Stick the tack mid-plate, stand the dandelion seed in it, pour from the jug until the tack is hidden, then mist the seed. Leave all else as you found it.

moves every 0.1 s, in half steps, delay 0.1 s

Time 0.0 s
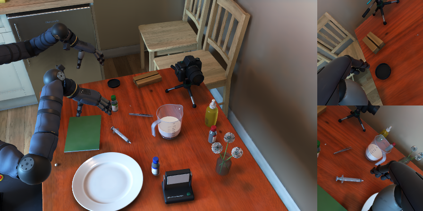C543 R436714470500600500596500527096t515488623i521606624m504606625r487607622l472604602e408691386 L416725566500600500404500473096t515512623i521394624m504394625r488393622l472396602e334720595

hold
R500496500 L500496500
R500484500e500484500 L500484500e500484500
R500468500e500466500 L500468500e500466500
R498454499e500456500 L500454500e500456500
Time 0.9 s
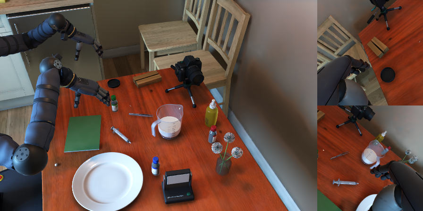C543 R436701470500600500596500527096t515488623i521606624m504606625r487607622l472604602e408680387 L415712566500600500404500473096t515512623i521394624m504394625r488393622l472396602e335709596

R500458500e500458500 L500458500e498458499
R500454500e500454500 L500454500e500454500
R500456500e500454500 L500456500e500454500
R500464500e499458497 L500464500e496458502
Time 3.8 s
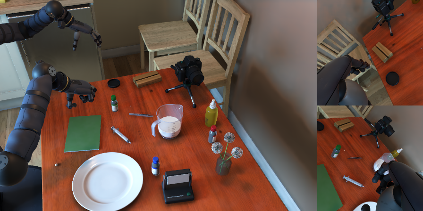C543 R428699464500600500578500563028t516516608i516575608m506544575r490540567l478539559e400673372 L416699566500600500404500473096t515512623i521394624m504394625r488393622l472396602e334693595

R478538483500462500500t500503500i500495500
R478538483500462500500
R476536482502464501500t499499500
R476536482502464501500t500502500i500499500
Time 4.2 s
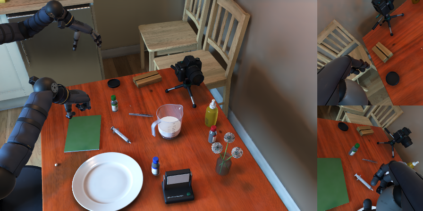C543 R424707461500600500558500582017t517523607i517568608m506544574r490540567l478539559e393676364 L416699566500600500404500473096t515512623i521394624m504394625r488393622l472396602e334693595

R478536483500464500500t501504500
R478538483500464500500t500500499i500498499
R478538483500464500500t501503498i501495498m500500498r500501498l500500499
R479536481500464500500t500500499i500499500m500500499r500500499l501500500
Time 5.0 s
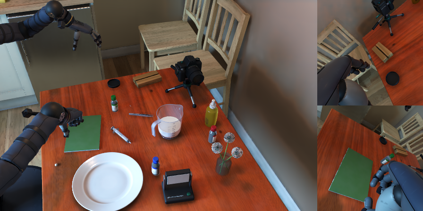C543 R414724453500600500506500600011t517527605i518565607m506543573r490540566l479539559e384678356 L416699566500600500404500473096t515512623i521394624m504394625r488393622l472396602e334693595

R476538482499464502500i500501500
R476536482500464500500
R476538482500462500500
R478536483500462500500
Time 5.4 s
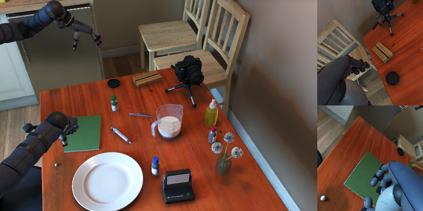C543 R409732449500600500480500598012t517528606i517566608m506544574r490540566l478539560e383680355 L416699566500600500404500473096t515512623i521394624m504394625r488393622l472396602e334693595

R478536483500464500500
R478538483500464500500
R478534485500466500500
R483526489500474500500
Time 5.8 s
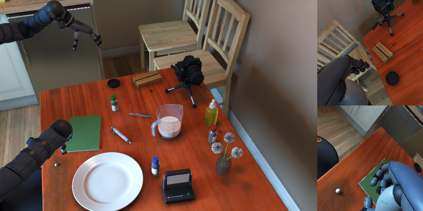C543 R405740445500600501454499589012t517528606i517567608m506544574r490540566l478539560e383683355 L416699566500600500404500473096t515512623i521394624m504394625r488393622l472396602e334693595

R491516492497484501500
R495508497497492501500
R498502499
hold
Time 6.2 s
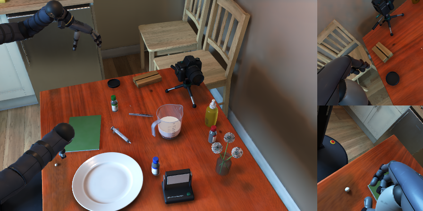C543 R402744443500600500442500581012t517528606i517567608m506544574r490540566l478539560e383685357 L416699566500600500404500473096t515512623i521394624m504394625r488393622l472396602e334693595

hold
R494514498
R485534497
R473556494
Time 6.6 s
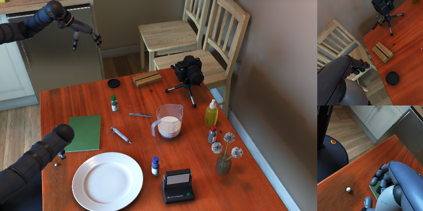C543 R402745443500600500442500581012t517528606i517567608m506544574r490540566l478539560e383685357 L416699566500600500404500473096t515512623i521394624m504394625r488393622l472396602e334693595

R467568492
R473562494
R485544497
R493530500e501506503
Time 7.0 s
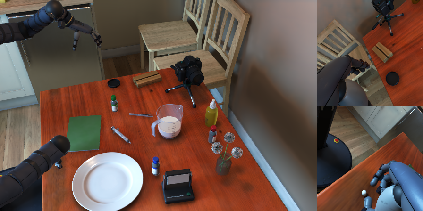C543 R395759441500600500442500581012t517528606i517567608m506544574r490540566l478539560e380689356 L416699566500600500404500473096t515512623i521394624m504394625r488393622l472396602e334693595

R497522501e503502502
R500514500
R500508500
R501506498
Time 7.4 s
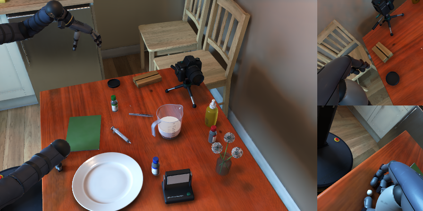C543 R395763441500600500442500581012t517528606i518566607m506544574r490540566l478539560e381690356 L416699566500600500404500473096t515512623i521394624m504394625r488393622l472396602e334693596

L500500500
hold
Ri499500502
Rt500504500i500497501
R501502498t500505500i500496501
R501500498i500496501
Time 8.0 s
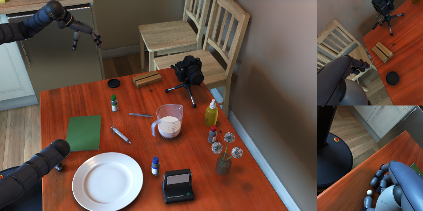C543 R395763442500600500442500581010t517529606i518565607m506543574r490540566l478539560e381690356 L415699566500600500404500473096t515512623i521394624m504394625r488393622l472396602e334693596

Ri500496500
R501500498i500495500
Rt500501500
Rt500502500i500496500
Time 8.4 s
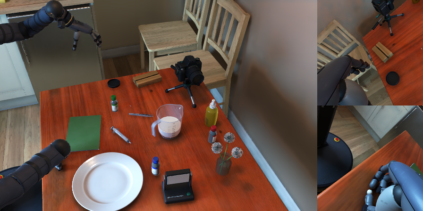C543 R395763441500600500442500581004t517533606i518560607m506543574r490540566l478539560e381690356 L416699566500600500404500473096t515512623i521394624m504394625r488393622l472396602e334693596

Rt500503500i500496500
Rt500503500i500496500
Rt500503500i500498500
Rt500500499i500499499r500500499l501500499
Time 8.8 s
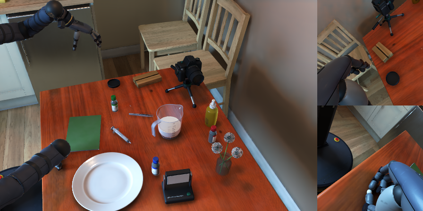C543 R395762441500600500442500581001t517535607i518558608m506543574r490540566l478539560e381690356 L416699566500600500404500473096t515512623i521394624m504394625r488393622l472396602e334693596

Rm500500498r500500497l501500498
Rt501501499i501497499m500500497l500500497
Rm500500497r500500497
Rm500500497
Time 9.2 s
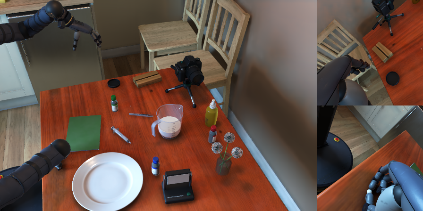C543 R395763441500600500442500581001t517535606i519558608m506544572r490540564l479539557e381690356 L416699566500600500404500473096t515512623i521394624m504394625r488393622l472396602e334693596

Ri500498499r499501498l500500499
hold
hold
hold
R498496499
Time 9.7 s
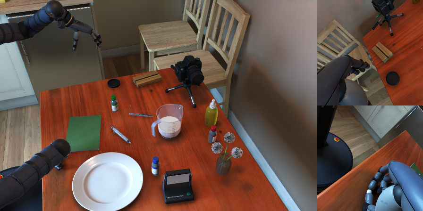C543 R395763441500600500442500581001t518535606i519557608m506544569r490541562l478539556e381690356 L416699566500600500404500473096t515512623i521394624m504394625r488393622l472396602e334693596

R498492499
R500482500
R503472499
R508458498
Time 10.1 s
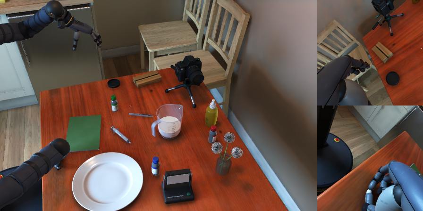C543 R395761441500600500442500581001t518535606i519557608m506544569r490541562l478539556e380689356 L416699566500600500404500473096t515512623i521394624m504394625r488393622l472396602e334693596

R516450494
R543462483
R571478470
R588490463
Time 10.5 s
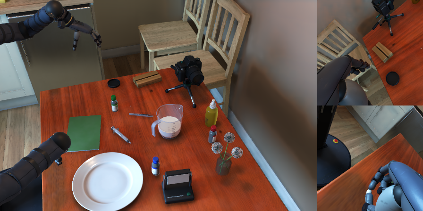C543 R400752439500600500442500581001t518535606i519557608m506544569r490541562l478539556e381686355 L415699566500600500404500473096t515512623i521394624m504394625r488393622l472396602e334693596

R596494461
R596496461
R595494463e531500528
R596494461e534500532
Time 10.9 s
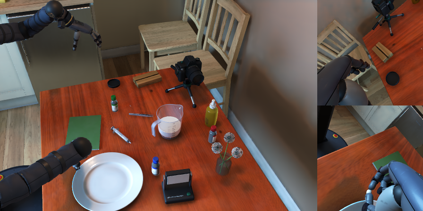C543 R420750432500600500442500581001t518535606i519557608m506544569r490541562l478539556e385687358 L416699566500600500404500473096t515512623i521394624m504394625r488393622l472396602e334693596

R596494461e537500537
R596496461
R592496463
R573496470
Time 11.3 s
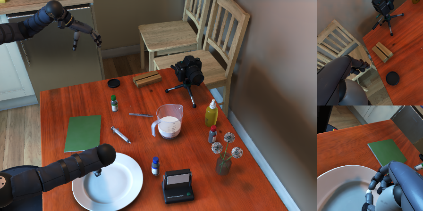C543 R441749424499600500442499581001t518535606i519557608m506544569r490541562l478539556e393687367 L416699566500600500404500473096t515512623i521394624m504394625r488393622l472396602e334693596

R551498479
R527498489
R509498497
hold
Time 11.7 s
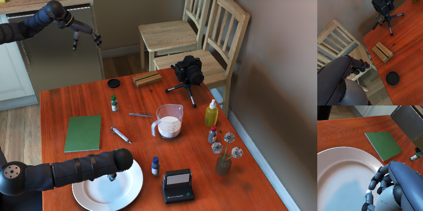C543 R453748419499600500442500581001t518535606i519557608m506544569r490541562l478539556e399687375 L416699566500600500404500473096t515512623i521394624m504394625r488393622l472396602e334693596

hold
R497514501
R495530504
R492546504
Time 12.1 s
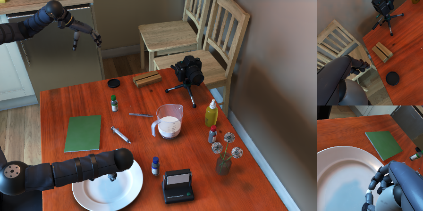C543 R453749419500600500442500581001t518535606i519557608m506544569r490541562l478539556e399687375 L416699566500600500404500473096t515512623i521394624m504394625r488393622l472396602e334693596

R492552504
R494542501t499502499
R499526502
R500514500
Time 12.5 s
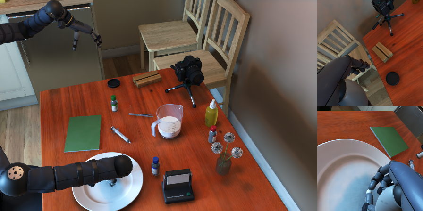C543 R451759420500600500442500581001t518535606i519557608m506544569r490541562l478539556e398692377 L416699566500600500404500473096t515512623i521394624m504394625r488393622l472396602e334693596

R500508500
hold
hold
hold
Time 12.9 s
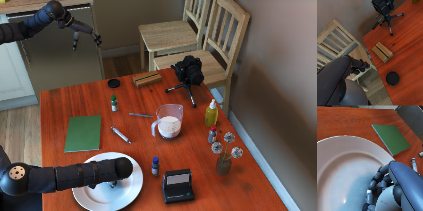C543 R451761420500600500442500581001t517535606i519557608m506544569r490541562l478539556e398693378 L416699566500600500404500473096t515512623i521394624m504394625r488393622l472396602e334693596

Rt500501500i500499500
Rt501500500i500499500
Rt500498500i500502500
Rt500496501i500503500
Rt499495501i499505500
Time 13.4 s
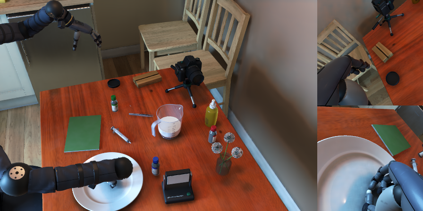C543 R451761420500600500442500581001t518534606i518557608m506544569r490541562l478539556e398693378 L416699566500600500404500473096t515512623i521394624m504394625r488393622l472396602e334693596

Rt500497500i499505500m500500502r500500502l500500502
hold
Rm500500502
Rm500500502r500500502l501500502
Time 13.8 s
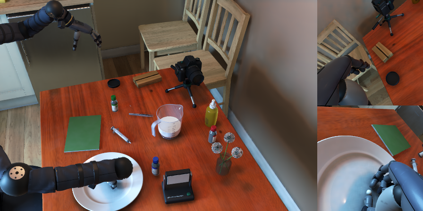C543 R451761420500600500442500581008t517530606i518563608m506543571r490541563l478539558e398693378 L416699566500600500404500473096t515512623i521394624m504394625r488393622l472396602e334693596

Rm500500502
Rm500500502r500500502
Rm500500502r500499501
hold
R499498502
R499492502
R502488497
R506484492
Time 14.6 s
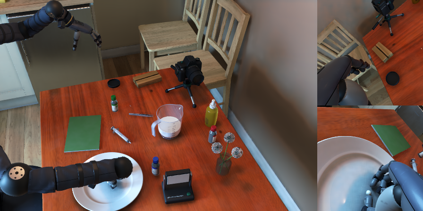C543 R451760420500600500442500581008t517530606i518564608m506543574r490540566l479539559e398692378 L416699566500600500404500473096t515512623i521394624m504394625r488393622l472396602e334693596

R509486487
R513492480
R512502482
R506508492
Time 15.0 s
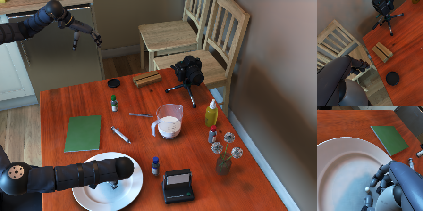C543 R453758417500600500442500581008t517530606i518564608m506543574r490540566l479539559e399691378 L416699566500600500404500473096t515512623i521394624m504394625r488393622l472396602e334693596

R501510498
R500508500
R500504500
hold
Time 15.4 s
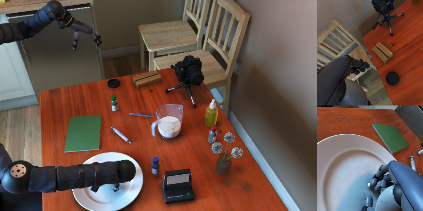C543 R454759416500600500442500581008t517530606i518564608m506543574r490540566l479539559e399692379 L416699566500600500404500473096t515512623i521394624m504394625r488393622l472396602e334693596

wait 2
R500500500
R500496500
R499494502i500499500e499490494
R494490508
R488494514
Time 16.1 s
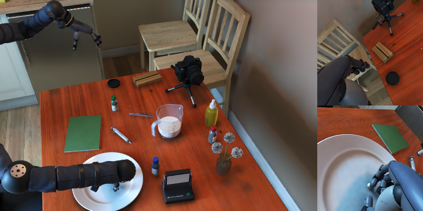C543 R454759416500600500442500581008t517530606i518564608m506543574r490540566l479539559e399691379 L416699566500600500404500473096t515512623i521394624m504394625r488393622l472396602e334693596

R486500517
R489508517
R494516508i500501500
R497516505
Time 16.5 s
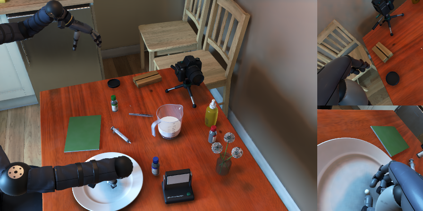C543 R452759419500600500442500581008t517530606i518563608m506543574r490540566l479539559e398691377 L416699566500600500404500473096t515512623i521394624m504394625r488393622l472396602e334693596

R496508507
R494502508
R497500505i500499500
R498500503t500501500
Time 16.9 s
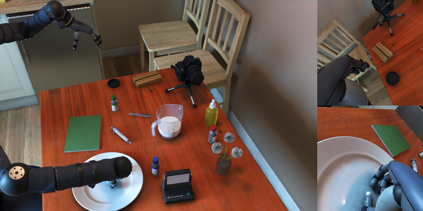C543 R451761421500600500442500581009t517530606i518564608m506543574r490540566l479539559e398692377 L416699566500600500404500473096t515512623i521394624m504394625r488393622l472396602e334693596

hold
R500500500
R502500497
R503500495
R503500495
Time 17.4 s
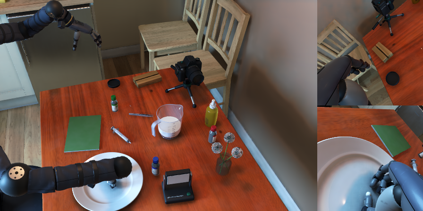C543 R451761421500600500442500581008t517530607i518563608m506543574r490540566l479539559e398692378 L416699566500600500404500473096t515512623i521394624m504394625r488393622l472396602e334693596

R502500497
hold
hold
R500494500
R501486498
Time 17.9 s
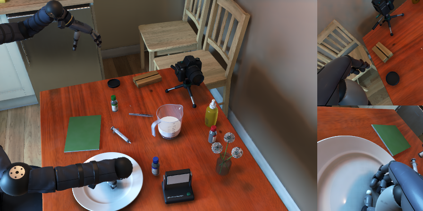C543 R451761420500600500442500581008t517531606i518563608m506543574r490540566l479539559e398692378 L416699566500600500404500473096t515512623i521394624m504394625r488393622l472396602e334693596

R504474498
R509460501
R519444503
R527438503
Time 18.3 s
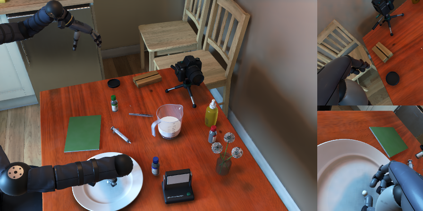C543 R452756420500600500442500581008t517531606i518563608m506543574r490540566l479539559e399690377 L416699566500600500404500473096t515512623i521394624m504394625r488393622l472396602e334693596

R525446502
R518464502
R509482501
hold
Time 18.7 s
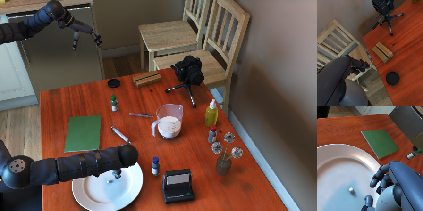C543 R457745421500600500442500581008t517531606i518563608m506543574r490540566l479539559e402686380 L416699566500600500404500473096t515512623i521394624m504394625r488393622l472396602e334693596

hold
hold
R500484500e499488494
R500464500e500478490
R498440499
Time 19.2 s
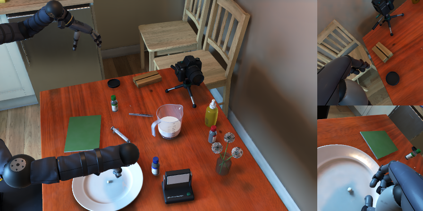C543 R458743421500600500442500581008t517531606i518563608m506543574r490540566l479539559e402685380 L416699566500600500404500473096t515512623i521394624m504394625r488393622l472396602e334693596

R498428499
R500436500
R500454500
R500476500
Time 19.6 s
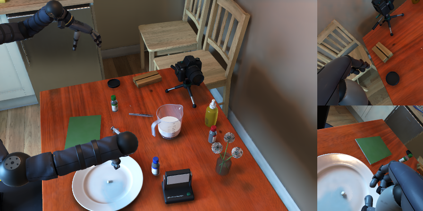C543 R457730421500600500442500581008t517531606i518563608m506543574r490540566l479539559e402680377 L416699566500600500404500473096t515512623i521394624m504394625r488393622l472396602e334693596

hold
hold
hold
B496500498
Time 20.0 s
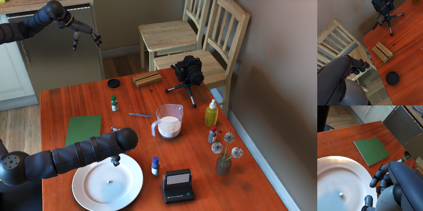C543 R458726421500600500442500581008t517531606i518563608m506543574r490540566l479539559e402678377 L416699566500600500404500473096t515512623i521394624m504394625r488393622l472396602e334693596

B485500491
B471501481
R491494496501500498500 B457501472
R490494493 L490492493 B448502467
